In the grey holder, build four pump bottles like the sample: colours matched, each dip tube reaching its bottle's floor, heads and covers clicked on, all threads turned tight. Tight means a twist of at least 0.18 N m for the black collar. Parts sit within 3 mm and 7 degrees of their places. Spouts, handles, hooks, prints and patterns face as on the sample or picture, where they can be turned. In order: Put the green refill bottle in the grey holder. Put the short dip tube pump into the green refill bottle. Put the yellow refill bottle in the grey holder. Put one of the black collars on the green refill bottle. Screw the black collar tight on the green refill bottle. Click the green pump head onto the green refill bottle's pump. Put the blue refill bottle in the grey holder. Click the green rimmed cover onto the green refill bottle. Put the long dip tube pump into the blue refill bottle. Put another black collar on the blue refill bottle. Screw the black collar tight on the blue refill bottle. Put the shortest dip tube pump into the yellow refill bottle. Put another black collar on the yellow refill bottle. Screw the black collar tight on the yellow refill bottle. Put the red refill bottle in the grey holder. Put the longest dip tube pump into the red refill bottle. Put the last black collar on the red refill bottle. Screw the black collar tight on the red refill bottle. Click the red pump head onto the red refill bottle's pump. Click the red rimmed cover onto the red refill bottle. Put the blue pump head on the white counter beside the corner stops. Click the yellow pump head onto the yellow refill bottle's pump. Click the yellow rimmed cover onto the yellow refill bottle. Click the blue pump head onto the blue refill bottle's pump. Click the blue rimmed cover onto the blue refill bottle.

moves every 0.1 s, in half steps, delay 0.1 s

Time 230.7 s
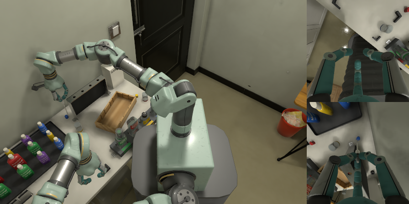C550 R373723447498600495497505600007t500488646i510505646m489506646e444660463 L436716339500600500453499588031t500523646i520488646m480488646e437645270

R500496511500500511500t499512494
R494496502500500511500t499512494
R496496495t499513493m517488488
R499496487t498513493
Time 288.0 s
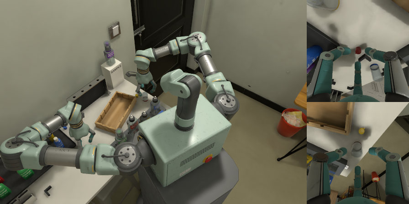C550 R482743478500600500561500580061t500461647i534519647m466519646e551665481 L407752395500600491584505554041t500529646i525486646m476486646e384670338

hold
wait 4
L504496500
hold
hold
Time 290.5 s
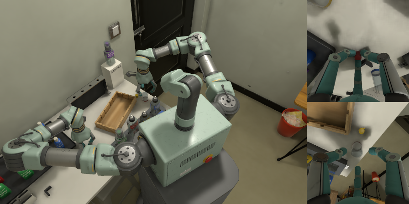C550 R482743478500600500561500580061t500461647i534519647m466519646e551665481 L408759395500600491584505553016t500516647i513492647m485492647e384673339

hold
Lt500488494i486508492
Lm515508492
hold
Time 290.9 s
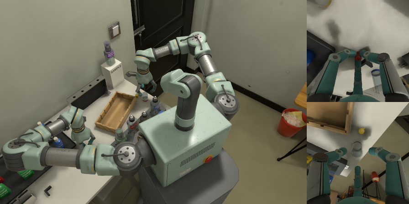C550 R482743478500600500561500580061t500461647i534519647m466519646e551665481 L408759395500600491584505553012t500514645i511494646m487493646e384673339

hold
L504476500
L506456500500498500500e503472501
L519432505501488502500e503464501
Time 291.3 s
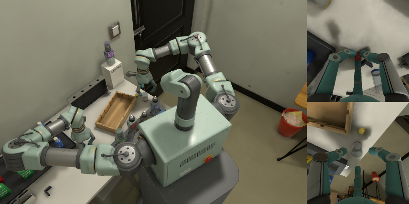C550 R482743478500600500561500580061t500461647i534519647m466519646e551665481 L408759395500600491584505553012t500514645i511494646m487492646e384673339

L536422509501474502500e503462507
L561408518503456501500
L581400523503438501500
L598400527503424501500
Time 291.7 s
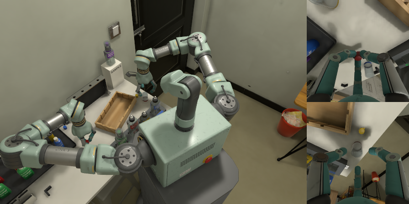C550 R482743478500600500561500580061t500461647i534519647m466519646e551665481 L413746396500600492577505564012t500514645i511494646m487492646e384667339

L605404530502414499500
L608408531502408499500
L611410532501404497500m515509491
L614414531499402498500
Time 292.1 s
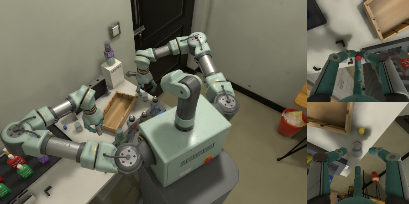C550 R482743478500600500561500580061t500461647i534519647m466519646e551665481 L428731401503600495544504590012t500514645i511494646m487492646e386660349

L617418532498404496500
L617424532498410496500
L615432532498420496500e548462599
L605450530498436496500e549468592
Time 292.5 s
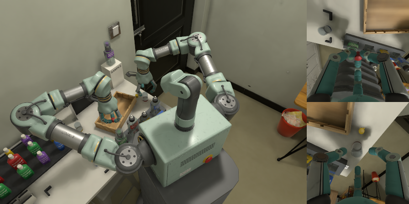C550 R482743478500600500561500580061t500461647i534519647m466519646e551665481 L450715407506600498481503598012t500514645i511494646m487493646e392654365

L592468525498452496500
L565494516501468497500
L541508509501480497500
L517512504
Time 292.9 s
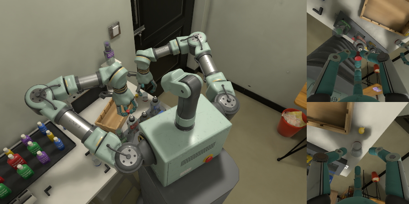C550 R483743478500600500561500580061t500461647i534519647m466519646e551665481 L467708412508600499450505587012t500514645i511494646m487493646e400649380

L506506500
hold
hold
hold
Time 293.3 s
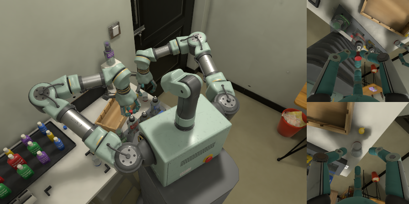C550 R482743478500600500561500580061t500461647i534519647m466519646e551665481 L469710413509600500447505585012t500514645i511494646m487493646e401650382

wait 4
L499500498
hold
hold
L501498497m515510491
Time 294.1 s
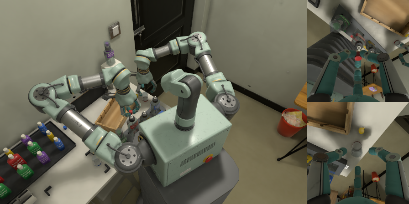C550 R483743478500600500561500580061t500461647i534519647m466519646e551665481 L469710413509600500447505585012t500514645i511494646m487493646e401651382

hold
hold
hold
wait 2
R500514496t500505500i495497500m504498500 L504506498504500498500
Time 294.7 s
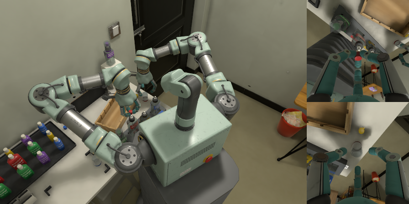C550 R483743478500600500561500580061t500461647i534519647m466519646e551665481 L468710413509600500447505585012t500514646i511494646m487493646e401651382

R497532493 L504514500506502498500
R497546493t500505500i495497500m504498500 L504520500
R498546494t500505500i495497500m504498500 L503520501504502498500
R501542497t500505500i495497500m504498500 L502516499
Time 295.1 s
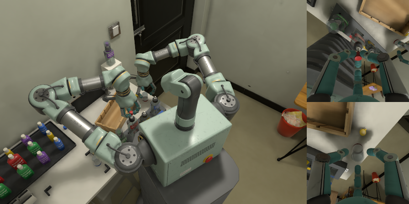C550 R482749477500600500561500580051t500466647i529517647m470517646e550668481 L469713414510599502448503585012t500514646i511494646m487493646e400653382

R502534499t500505500i495497500m504498500 Li487507493
R502522499t500505500i495497500m504498500 L501506497500500500500
Rt500505500i495497500m504498500 L501506497
R503500497t500505500i495497500m504498500 L501506497
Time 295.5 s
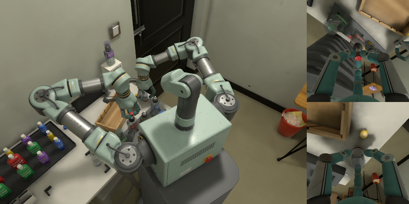C550 R482755478500600500561500580039t500473647i523513647m475515646e549672481 L469715414511599503448503585012t500514645i511493646m487493646e400654382

Rt500505500i495497500m504498500 L501504497t500491496i490506494m513508492
Rt500505500i495497500m504498500 Lt499492496i491506495m512507493
Rt500499500i500500499m504498500 Lt499491496i490506495m513508492
Rt500502499i497498498m501499499 Lt499489495i488507493m515509491
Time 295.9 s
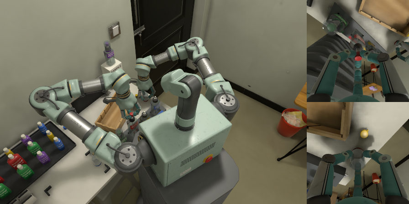C550 R482755477500600500561500580032t500477647i520512648m478513647e549672481 L469716414511599503448503585012t500514646i511494646m487493646e399655382

Rt500507497i491494495m507496497 Li487507493
Rt500513495i485491493m511493494
Rt500511496i487492494m511494495 Lt500491496i490506495m512507493
Lt500497499i497502499m504503498
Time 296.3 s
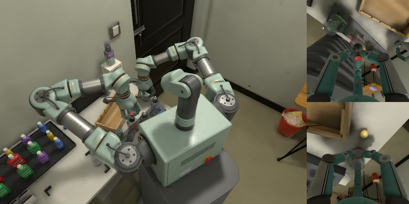C550 R482755477500600500561500580029t500478646i519511646m479512646e549672481 L469716414511599503448503585012t500514646i511493646m487493646e399655382

L501498497t500501500i501500500m499500500
L502492499t500502500i502499500m498499500
L504488498t500503500i503498500m497499500
L504482498m498499500
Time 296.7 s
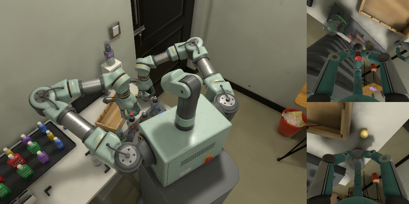C550 R482755477500600500561500580029t500478646i519511646m479512646e549672481 L469715414511599503448503585016t500517646i513493646m485492646e399655382

L503478497
L501476497t500501500i503498500
L501478497t500502500m499499500
L502484499
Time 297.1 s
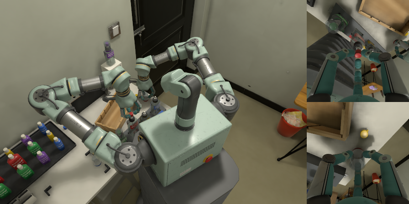C550 R482755477500600500561500580029t500478646i519511646m479512646e549672481 L469712414511599503448503585021t500518646i516491646m483491646e400653382

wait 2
Lm500499501
hold
Lt500497500i497502500m503501500
L503496497499500507500t500496501m504503500
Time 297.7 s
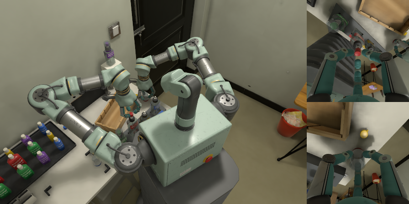C550 R482755478500600500561500580029t500478646i519511646m479512646e549672481 L469711414511599503448503585024t500520646i517490646m482490647e400652381

L504494498496500512500i497502501m504503500
L506494500496500517500t500496500i496502500m504503500
L507494501496500517500t500494500i496502500m505502500
L506496500496500512500i495503500m505502500
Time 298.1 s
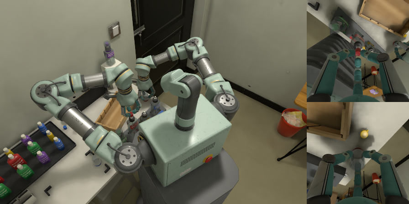C550 R482755477500600500561500580029t500478646i519511646m479512646e549672481 L469710414504600501448501585014t500515647i513492647m487493647e403649384

Lt500495500i496503500m505503500
Ri489492495 L501502497t500495500i496503500m505503500
L500508496t500495500i495503500m505503500
L500514496t500495500i495502500m505503500
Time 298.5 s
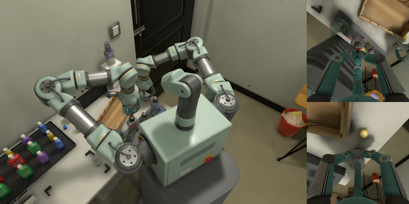C550 R482755478500600500561500580029t500478646i519511646m479512646e549672481 L469710414500600500448500585002t500508647i509495647m492496647e406647387

L501518497t500498499i498501499m503502499
L502522499t500486492i483510489m517511488
L502526499t500475484i470517475m530518474
L501528497t500468477i463521464m537522462
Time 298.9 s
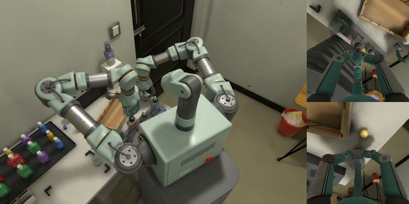C550 R482755477500600500561500580029t500478646i519511646m480512646e549672481 L470713414500600500448500585000t500506647i506497647m495496647e405648387

L498530496t500469477
L498526496i465520465
Li466519467m536521463
hold
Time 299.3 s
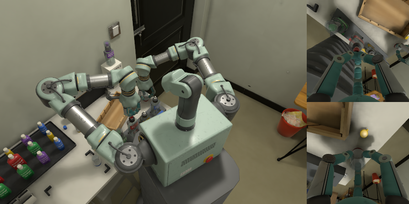C550 R482755478500600500561500580029t500478646i519511646m480512646e549672481 L470714415500600501448499585000t500506647i504498645m495497647e405650388

Li467519468
hold
L497518493i468519469m536520464
L497508493t500480485i477513480m527515476
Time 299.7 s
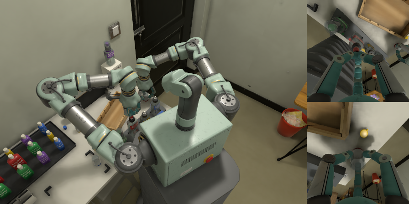C550 R482755478500600500561500580029t500478646i519511646m480512646e549673481 L470714415500600501448499585000t500506647i504498644m494498647e405650388

L497498493t500500496i498502496m505502493
L497496493t500515500i514492502m488492500
L498494494t500515501i515491503m486491501
R501496497 L500482496m488492502
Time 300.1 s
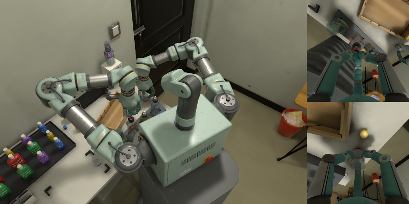C550 R482755478500600500561500580029t500478646i519511646m480512646e549673481 L469714414500600500448500585006t500514645i508496643m490495645e405650388

L503472497i512493504
L503474497i508495502
Li502498500
L501494497i499500500
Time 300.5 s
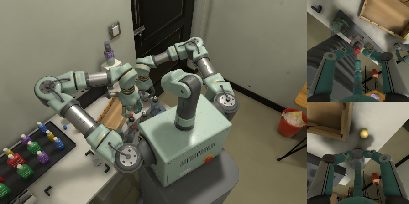C550 R482754477500600500561500580029t500478646i519511646m480512646e549672481 L469711414500600500448500585030t500522647i521488647m481489647e405647387

hold
Li499501500
hold
hold
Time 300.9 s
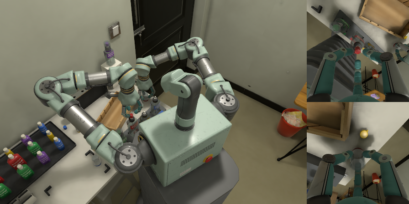C550 R482755478500600500561500580029t500478646i519511646m480512646e549672481 L469710414500600500448500585029t500522647i520488647m481489647e405647387

hold
hold
hold
hold
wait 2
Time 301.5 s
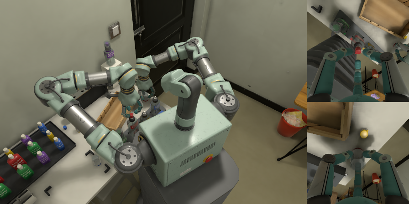C550 R482755478500600500561500580029t500478646i519511646m480512646e549672481 L469710414500600500448500585029t500522647i520489647m481489647e405647387

hold
L504512498
L504528500
L504536500
L503532501
L502520499
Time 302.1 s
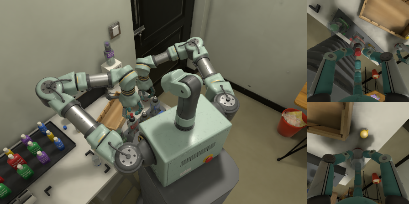C550 R482755477500600500561500580029t500478646i519511646m480512646e549672481 L470713414500600500448500585029t500522647i520489647m481489647e405650388

L501508497
hold
hold
hold
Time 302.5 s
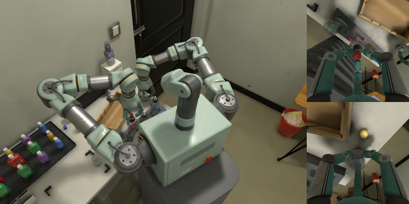C550 R482755477500600500561500580029t500478646i519511646m480512646e549672481 L470717414500600500448500585029t500522647i520489647m481489647e405652389

Lt500495500i496502500m504502500
Lt500494500i495503500m504503500
Li495503500m504503500
Lt500494500i495503500m505503500
Lt500494500i495503500m505503500
